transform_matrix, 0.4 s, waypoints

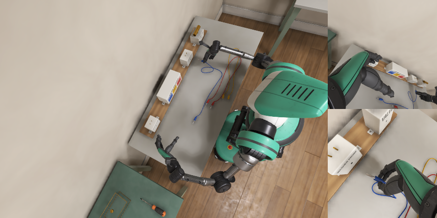R 545 -317 75, 22 52 -83, 16 -85 -49, 7, tips 15 38 122, 23 62 124, 6 60 123, -10 43 56, -22 42 51. L 478 361 360, 21 -91 -36, -92 -31 25, 96, tips 15 12 123, 21 -106 124, 4 -106 125, -13 -107 122, -28 -104 102. Base. Camera 239 411 1402, 30 -17 -94, -87 -44 -20
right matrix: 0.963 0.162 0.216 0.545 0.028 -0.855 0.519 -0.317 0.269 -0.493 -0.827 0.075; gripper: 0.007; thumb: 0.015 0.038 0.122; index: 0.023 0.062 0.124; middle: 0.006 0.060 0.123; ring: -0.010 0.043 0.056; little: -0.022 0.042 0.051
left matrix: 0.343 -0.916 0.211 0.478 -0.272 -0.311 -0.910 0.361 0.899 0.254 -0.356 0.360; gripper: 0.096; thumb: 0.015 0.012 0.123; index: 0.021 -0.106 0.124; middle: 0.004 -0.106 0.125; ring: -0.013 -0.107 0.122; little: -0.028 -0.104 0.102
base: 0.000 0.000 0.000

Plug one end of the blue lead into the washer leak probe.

right matrix: 0.995 -0.040 0.086 0.586 -0.074 -0.898 0.435 -0.308 0.060 -0.439 -0.896 0.062; gripper: 0.000; thumb: 0.017 0.046 0.119; index: 0.022 0.056 0.123; middle: 0.006 0.056 0.122; ring: -0.010 0.042 0.056; little: -0.021 0.041 0.051
left matrix: 0.351 -0.913 0.208 0.478 -0.274 -0.312 -0.909 0.361 0.895 0.262 -0.360 0.360
